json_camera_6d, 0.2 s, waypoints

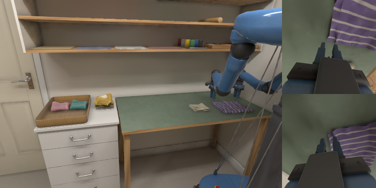R 918 21 1536, -1 95 32, 14 32 -94, 24. L 676 28 1503, 0 96 30, 14 29 -95, 24. Base. Camera 620, 2 -93 -36
{"right": {"position": [0.918, 0.021, 1.536], "rotation": [0.990, -0.037, 0.138, 0.142, 0.322, -0.936], "gripper": 0.024}, "left": {"position": [0.676, 0.028, 1.503], "rotation": [0.990, -0.041, 0.138, 0.144, 0.293, -0.945], "gripper": 0.024}, "base": [0.000, 0.000, 0.000]}

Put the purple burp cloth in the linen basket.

{"right": {"position": [0.921, 0.017, 1.527], "rotation": [0.980, -0.057, 0.190, 0.198, 0.346, -0.917], "gripper": 0.024}, "left": {"position": [0.678, 0.022, 1.503], "rotation": [0.977, -0.058, 0.205, 0.213, 0.292, -0.932], "gripper": 0.024}, "base": [0.000, 0.000, 0.000]}
